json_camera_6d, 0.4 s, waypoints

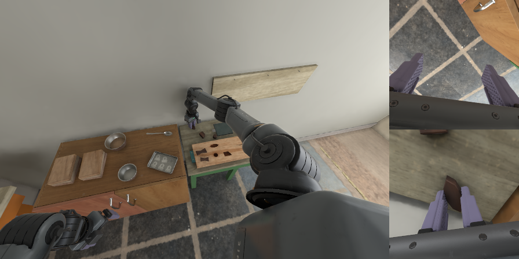R -20 -30 1029, 0 60 80, -72 56 -42, 24. L -348 379 530, -1 56 83, 60 -66 45, 94. Base. Head -72 53. Camera 828, 0 -61 -80
{"right": {"position": [-0.020, -0.030, 1.029], "rotation": [0.694, 0.575, -0.433, -0.720, 0.556, -0.415], "gripper": 0.024}, "left": {"position": [-0.348, 0.379, 0.530], "rotation": [-0.803, -0.500, 0.325, 0.596, -0.665, 0.451], "gripper": 0.094}, "base": [0.000, 0.000, 0.000], "head": [-1.257, 0.921]}

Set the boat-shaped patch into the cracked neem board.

{"right": {"position": [-0.020, -0.035, 1.023], "rotation": [0.694, 0.575, -0.433, -0.720, 0.556, -0.415], "gripper": 0.000}, "left": {"position": [-0.348, 0.379, 0.530], "rotation": [-0.803, -0.500, 0.325, 0.596, -0.665, 0.451], "gripper": 0.094}, "base": [0.000, 0.000, 0.000], "head": [-1.256, 0.920]}
